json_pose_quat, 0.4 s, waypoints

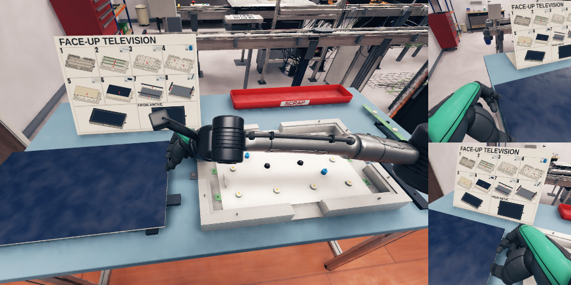R 433 66 79, -3 54 -84, 100 1 -3, 11, tips 15 29 125, 16 65 125, 6 44 74, -10 40 66, -21 39 60. L 422 548 79, -1 -55 -84, -100 -2 3, 63, tips 15 -2 126, 18 -95 127, 4 -65 116, -10 -40 66, -21 -39 60. Base. Head -6 40. Camera 132 -9 444, 69 -8 -72, -10 -99 1
{"right": {"position": [0.433, 0.066, 0.079], "rotation": [0.211, -0.676, -0.680, -0.191], "gripper": 0.011, "thumb": [0.015, 0.029, 0.125], "index": [0.016, 0.065, 0.125], "middle": [0.006, 0.044, 0.074], "ring": [-0.010, 0.040, 0.066], "little": [-0.021, 0.039, 0.060]}, "left": {"position": [0.422, 0.548, 0.079], "rotation": [0.209, 0.689, -0.667, 0.193], "gripper": 0.063, "thumb": [0.015, -0.002, 0.126], "index": [0.018, -0.095, 0.127], "middle": [0.004, -0.065, 0.116], "ring": [-0.010, -0.040, 0.066], "little": [-0.021, -0.039, 0.060]}, "base": [0.000, 0.000, 0.000], "head": [-0.106, 0.694]}

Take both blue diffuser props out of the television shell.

{"right": {"index": [0.015, 0.065, 0.125], "little": [-0.021, 0.039, 0.059]}, "left": {"gripper": 0.096, "thumb": [0.015, 0.013, 0.123], "index": [0.023, -0.106, 0.124], "middle": [0.006, -0.106, 0.125]}, "head": [-0.104, 0.691]}
